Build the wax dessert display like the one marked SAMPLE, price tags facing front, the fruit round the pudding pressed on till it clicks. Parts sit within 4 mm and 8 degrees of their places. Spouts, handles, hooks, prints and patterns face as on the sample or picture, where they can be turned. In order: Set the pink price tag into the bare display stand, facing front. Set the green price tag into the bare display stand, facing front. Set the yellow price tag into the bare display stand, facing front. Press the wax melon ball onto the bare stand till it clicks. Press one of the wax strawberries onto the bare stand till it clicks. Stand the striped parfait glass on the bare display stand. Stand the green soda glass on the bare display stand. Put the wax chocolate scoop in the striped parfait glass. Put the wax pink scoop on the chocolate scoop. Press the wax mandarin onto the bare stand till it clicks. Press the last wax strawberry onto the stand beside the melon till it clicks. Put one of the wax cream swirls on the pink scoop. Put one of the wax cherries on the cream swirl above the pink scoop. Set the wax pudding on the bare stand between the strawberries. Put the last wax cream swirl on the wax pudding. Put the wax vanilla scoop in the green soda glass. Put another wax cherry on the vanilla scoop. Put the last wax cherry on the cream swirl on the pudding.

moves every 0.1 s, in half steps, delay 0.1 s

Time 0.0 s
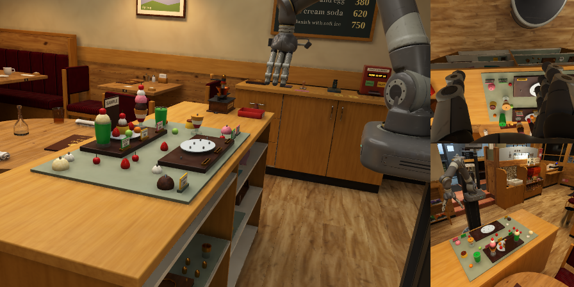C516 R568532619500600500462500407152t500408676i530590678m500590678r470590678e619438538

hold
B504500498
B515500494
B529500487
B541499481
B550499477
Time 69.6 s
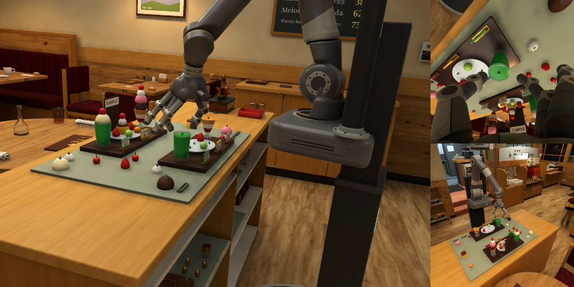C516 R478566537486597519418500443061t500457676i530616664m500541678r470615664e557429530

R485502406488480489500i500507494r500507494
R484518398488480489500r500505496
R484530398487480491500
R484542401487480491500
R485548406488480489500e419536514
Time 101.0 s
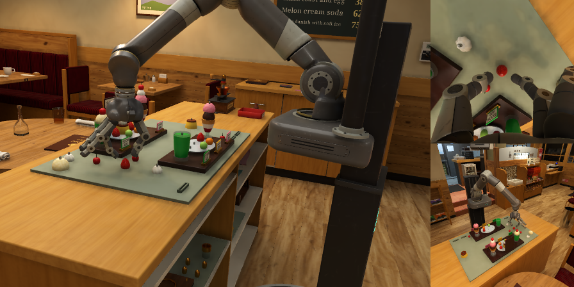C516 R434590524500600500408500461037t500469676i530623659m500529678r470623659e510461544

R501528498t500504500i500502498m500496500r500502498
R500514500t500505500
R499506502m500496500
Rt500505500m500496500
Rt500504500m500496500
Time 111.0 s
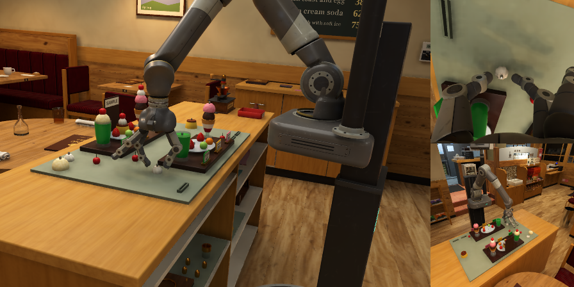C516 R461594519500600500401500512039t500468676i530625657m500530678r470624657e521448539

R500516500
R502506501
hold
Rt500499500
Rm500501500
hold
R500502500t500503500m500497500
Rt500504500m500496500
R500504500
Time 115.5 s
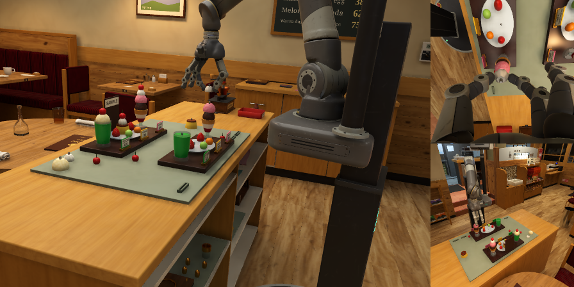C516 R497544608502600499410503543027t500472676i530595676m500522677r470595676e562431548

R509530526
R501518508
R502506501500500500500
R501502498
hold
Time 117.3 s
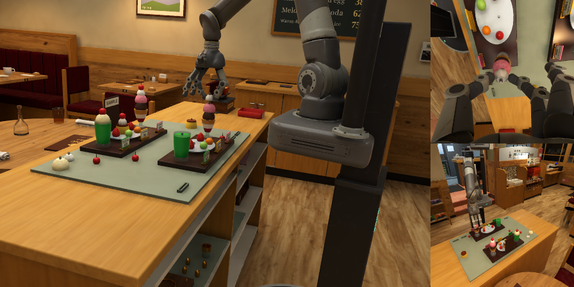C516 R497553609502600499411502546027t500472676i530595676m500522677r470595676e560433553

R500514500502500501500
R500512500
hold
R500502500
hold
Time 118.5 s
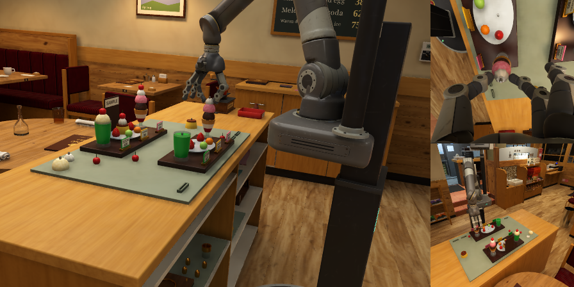C516 R498555609502600500411502546032t500469676i530595676m500524678r470595676e559434554

R511468508493500503500t500498500i500516491m500505500r500517491
R519468518489500505500i500517490m500504500r500517490
R531488529483500510500i500516490r500516489
R541518539475500514500t500504500i500516488m500497500r500516488
R548552543472500515500t500503499i500510492m500496499r500511492
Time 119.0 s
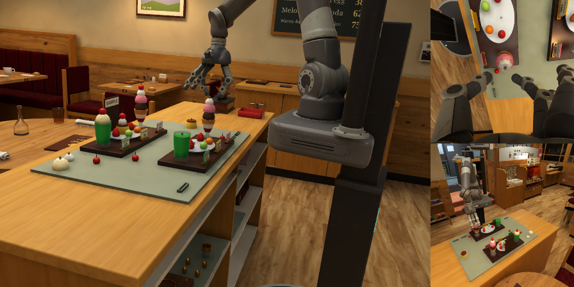C516 R503550614496599489411501546041t500467676i530616664m500530678r470615664e563433555

R547578545472500515500t500503500i500507494m500498500r500507495
R540596538478502514500t500502500i500502498m500497500r500501499
R532602527482502512500t500505499i500496503m500494499r500497503
R520594517488500506500t500501500i500501500m500499500r500501499
R510582510495500504500m500502500
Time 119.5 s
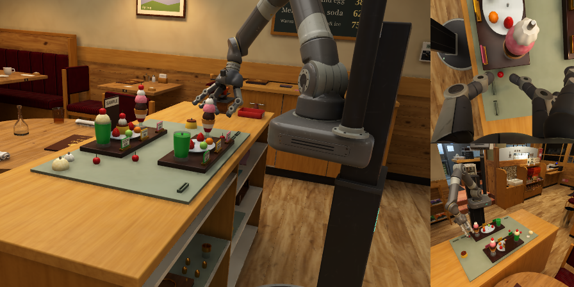C516 R513573623484593468411501546030t500471675i530622659m500524677r470622660e565445578

R503560502m500503501
R503540500
R503520500
R500508500
hold
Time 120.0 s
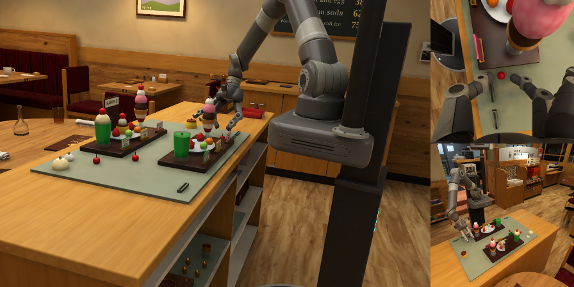C516 R514586624483593466411500546033t500471676i530625657m500527678r470625657e564453587

hold
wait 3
R500506500
R500516500
R500528500
R502538501
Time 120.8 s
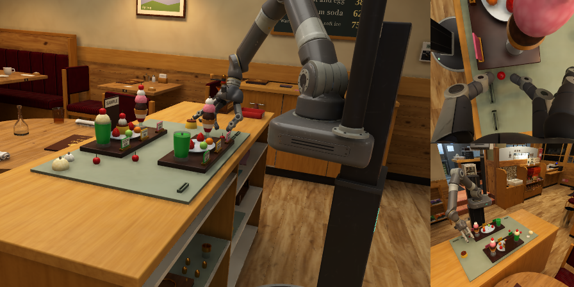C516 R514588624483593467411500546033t500471676i530625657m500527678r470625657e564454588

R502536501
R501528498t500503500m500496500
R498514499t500504500m500495500
R498506499t500504500m500495500
Rt500504500m500495500
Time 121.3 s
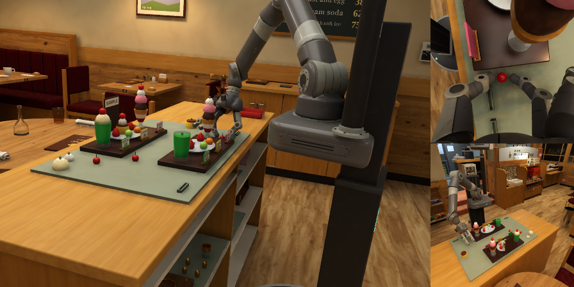C516 R514596624483593466411500546028t500473676i530625657m500524678r470625657e563458592

Rt500504500m500495500
Rt500504500m500495500
Rt500504500m500495500
Rt500501500m500498499
Rt500503499i500497502m500494497r500497503
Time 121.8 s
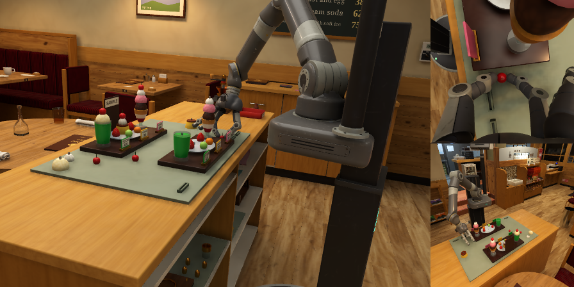C516 R514596624483593467411500546018t500478676i530625657m500519679r470625657e563458592

Rt500506498i500493506m500490496r500493506
Ri500493506r500493506
R500498500t500507498i500492506m500490497r500492506
R500490500i500492506m500490497r500492506
R500478500i500492506m500489496r500492506
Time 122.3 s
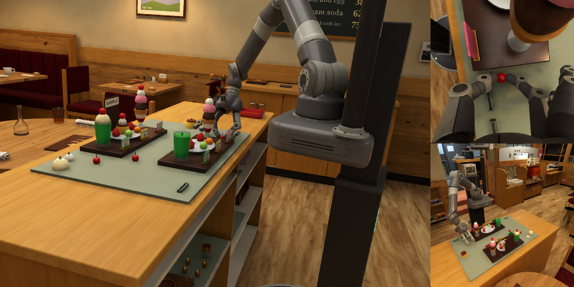C516 R514596624483593467411500546016t500478676i530617663m500517678r470617663e563458592

R500458497t500507497i500492505r500492505
R496436495i500492505r500492505
R489416492i500492505r500493504
R482402487i500492504r500493504
R478394482500500500500
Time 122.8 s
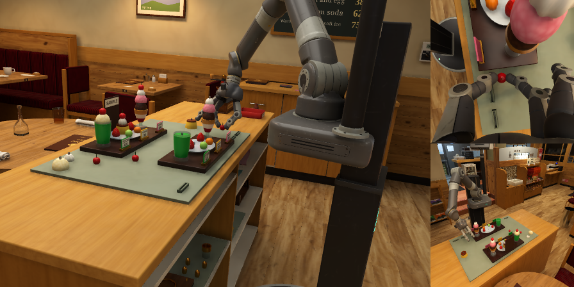C516 R513581623483593467411500546016t500478675i530605672m500517678r470605671e564450585

R475392480t500507498i500496502r500495502
R470396476500500500500i500495502
R467402477r500497501
R469416478r500496502
R472434480
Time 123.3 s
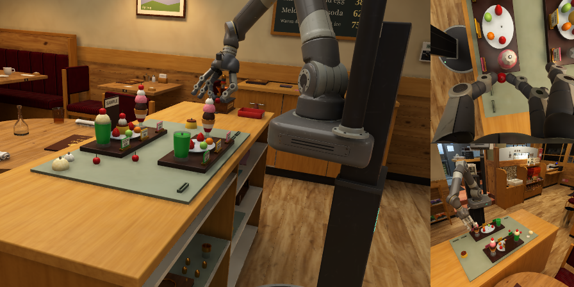C516 R506552617483593468411499546016t500478675i530596676m500517678r470598675e566439568

R477462484500500500500
R482484487
hold
R498500499
hold
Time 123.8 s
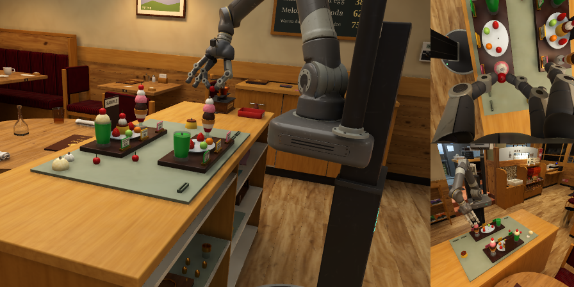C516 R500542613483593469411499546016t500478675i530595676m500517678r470594677e565436563

hold
hold
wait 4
R496502492
R492504484
R490506483501498498500
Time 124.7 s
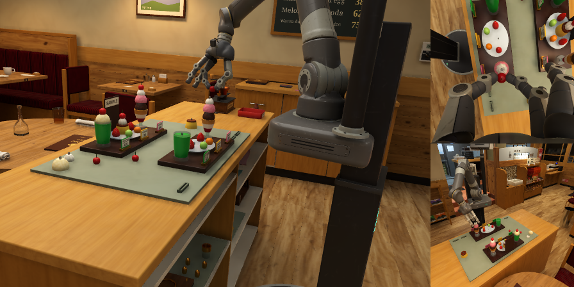C516 R500543613482593468411499546016t500478675i530595676m500517678r470594677e565436563

R490510486
R494514491
R498514496
R500516500e504506512
R500518500
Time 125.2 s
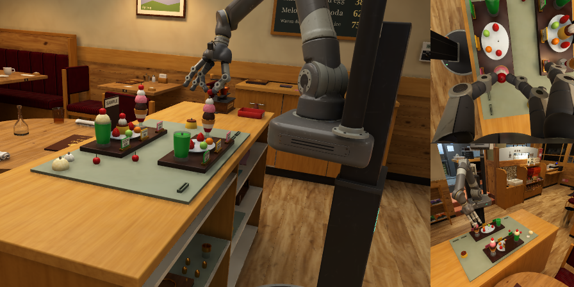C516 R498546610484593469411499545016t500478675i530595676m500517678r470594677e564436563

R500516500
R500512500
hold
hold
R501502498
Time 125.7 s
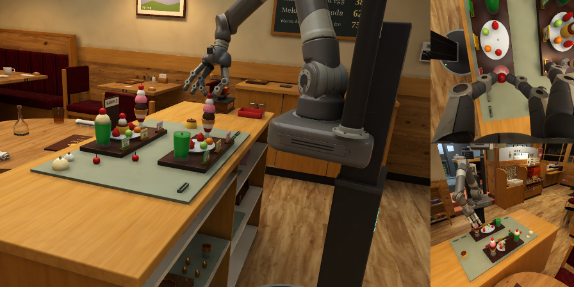C516 R498549610483593469411499545016t500478675i530595676m500517678r470594677e565437565

hold
hold
hold
R500500500t500504499m500495499
Rt500499500m500499500
R500500500t500498500m500501500
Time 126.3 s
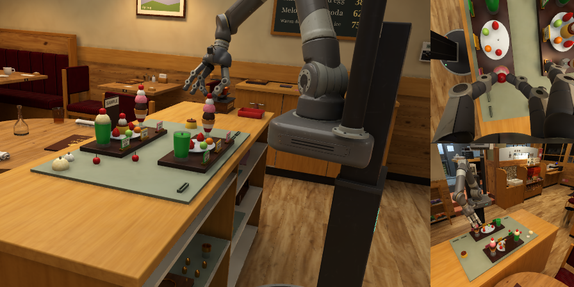C516 R498549610483593469411499545016t500478676i530595676m500518678r470594677e565437565

R500498500t500497500m500502500
R499490502t500496500m500504500
R498478506t500494500i500509496m500508500r500509496
R495464518502500497500t500496500i500517491r500517491
R487460535505500496500i500517490m500504500r500517490
R476474562509500494500t500491500i500516489m500510500r500515490
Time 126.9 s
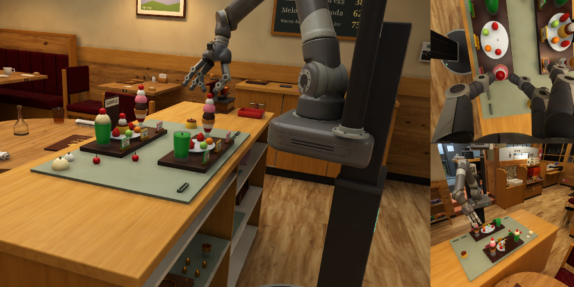C516 R498544612484594469411500545030t500472676i530603673m500525678r470603673e565437564

R470494584513500492500t500485500i500514489m500515500r500513490
R465518595515500493500i500511492r500511491
R464534600517500493500i500507495
R467546599517500493500r500504496
R468556595517500493500r500502498
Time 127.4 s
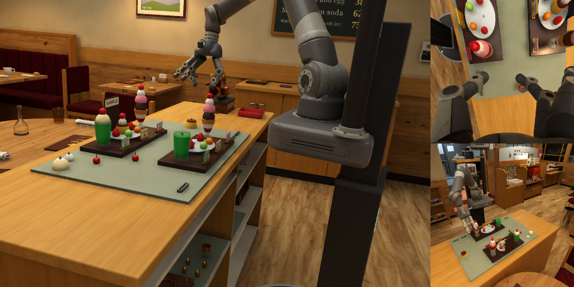C516 R490545635491598480411501545059t500458676i530624658m500540678r470622659e556446576

R468564590516500494500i500500499m500501500
R469570586516500494500
R471580580516500494500i500501499
R474586572513500495500
R480584557512500496500
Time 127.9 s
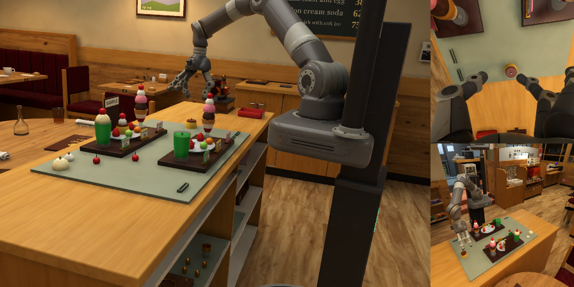C516 R481563660498600494411501545061t500457676i530624657m500541678r470624657e542466590

R487578540510500497500
R492560521
R498542510
R499522504503500502500
R500510500
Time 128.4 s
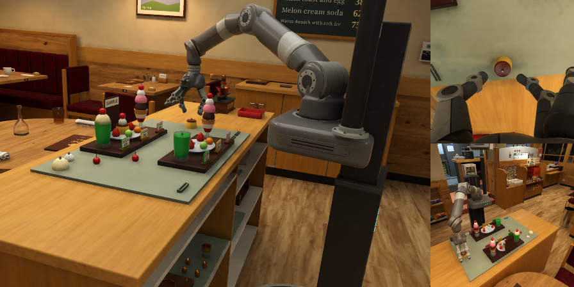C516 R478582669501600499411501546061t500457676i530625657m500541678r470624657e535481596

hold
hold
hold
hold
hold
R500508500
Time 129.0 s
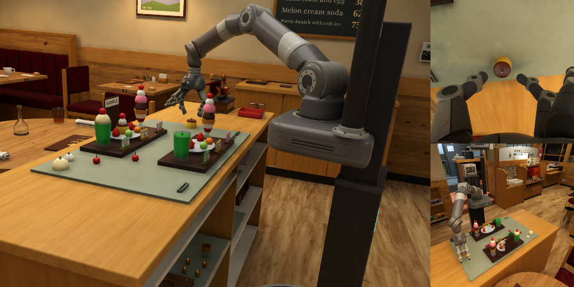C516 R478583670500600500411500546061t500457676i530625657m500541678r470624657e535481596

R498520499
R498536499
R498548499
R498544499
R500534500t500504500m500496500
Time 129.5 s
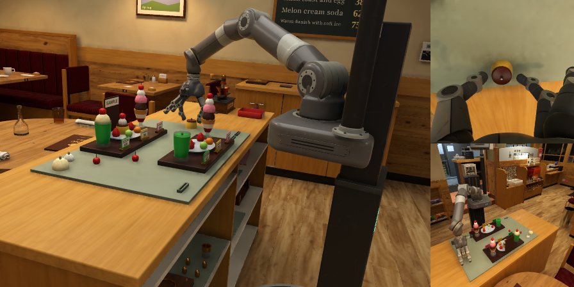C516 R478592669500600500411500546061t500457676i530625657m500541678r470624657e534484598

R500518500t500505500m500495500
Rt500505500m500495500
R500500500t500505500m500494500
R500500500t500505500m500494500
Rt500505500m500494500
